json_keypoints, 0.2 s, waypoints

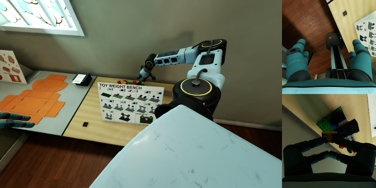R 437 -512 920, 34 -2 -94, 9 100 1, 20, tips 19 -17 109, 19 19 109, -19 5 107, -19 -5 107. L 458 152 1182, 0 0 -100, 0 -100 0, 112, tips 19 66 131, 19 -66 131, -19 -66 131, -19 66 131. Base. Head -52 54. Camera 98 -59 1484, 36 -46 -81, -79 -62 0
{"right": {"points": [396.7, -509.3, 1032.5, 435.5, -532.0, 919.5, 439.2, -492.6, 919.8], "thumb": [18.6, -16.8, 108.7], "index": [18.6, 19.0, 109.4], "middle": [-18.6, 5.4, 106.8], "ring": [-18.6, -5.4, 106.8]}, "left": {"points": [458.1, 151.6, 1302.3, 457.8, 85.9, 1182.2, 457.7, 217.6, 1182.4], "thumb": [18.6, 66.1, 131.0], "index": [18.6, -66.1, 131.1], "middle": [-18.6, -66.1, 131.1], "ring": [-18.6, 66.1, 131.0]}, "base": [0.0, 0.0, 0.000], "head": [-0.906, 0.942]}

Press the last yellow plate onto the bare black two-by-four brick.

{"right": {"points": [409.7, -484.3, 1032.4, 451.7, -480.5, 919.4, 443.5, -456.9, 919.9], "thumb": [18.6, -9.8, 103.7], "index": [18.6, 6.3, 101.1], "middle": [-18.6, -1.6, 101.0], "ring": [-18.6, 1.7, 100.9]}, "left": {"points": [458.1, 152.7, 1302.2, 457.9, 86.8, 1182.2, 457.8, 218.5, 1182.2]}, "base": [-0.9, -0.4, 0.000], "head": [-0.904, 0.941]}
